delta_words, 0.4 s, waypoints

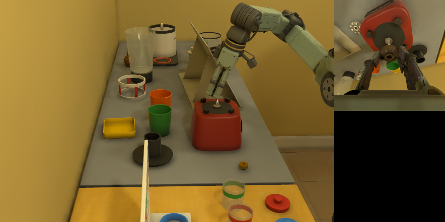R 158 512 1193, -29 95 10, -36 -1 -93, 45. Base. Camera 700, 0 45 90, 100 0 0

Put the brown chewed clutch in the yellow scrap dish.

R left 107 up 35 away 17 tipnear 4 cw 5 tipleft 3 close 11 B500500500
